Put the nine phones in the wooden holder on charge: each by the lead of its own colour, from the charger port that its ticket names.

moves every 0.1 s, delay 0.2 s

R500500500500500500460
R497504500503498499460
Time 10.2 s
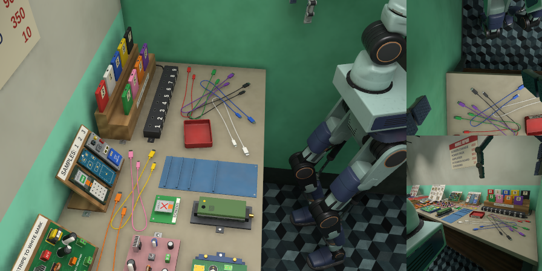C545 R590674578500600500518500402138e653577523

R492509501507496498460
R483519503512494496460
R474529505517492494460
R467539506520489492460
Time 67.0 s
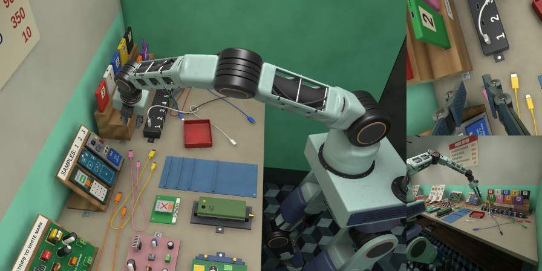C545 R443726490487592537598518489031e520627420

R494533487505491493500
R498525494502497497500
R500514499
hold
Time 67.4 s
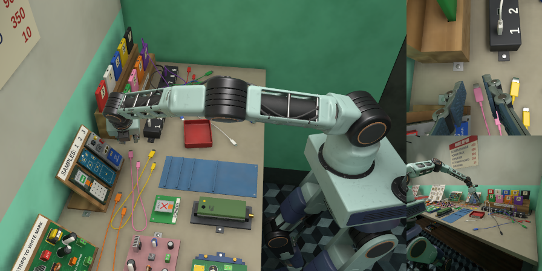C545 R440741484494589545599500512031e515641416

hold
hold
R500500500499500500492
R500502501
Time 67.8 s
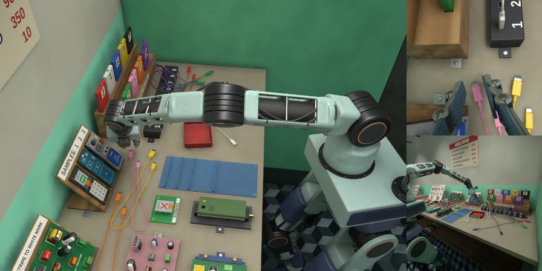C545 R440745484495589545599500512031e514644417

R499504502
R498506501e499507499
R498506501500499501500
R499505501
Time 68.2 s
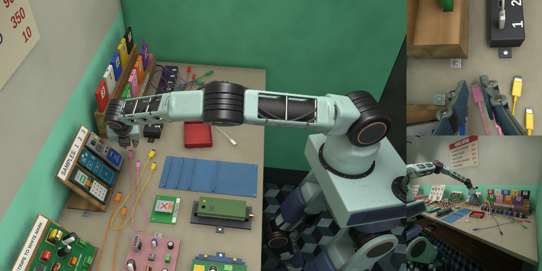C545 R440745485495589545599500512023e514644418

R500506501
R500506500
R500506499
R500505500
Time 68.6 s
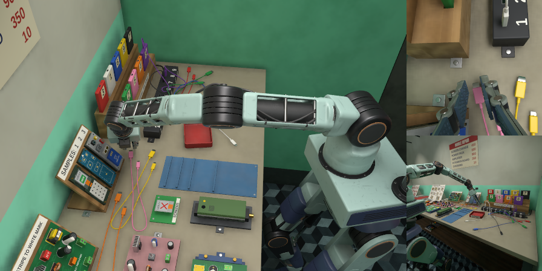C545 R439748485493589545599501513023e513646417

R500506500
R500506500
R500506500
R500505500
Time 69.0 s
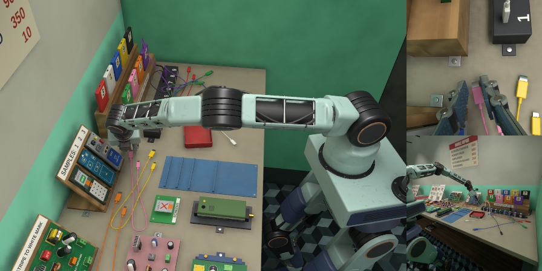C545 R439750485493589545599501513023e513648418

R500506500
R500506500
R500506500
R500500500
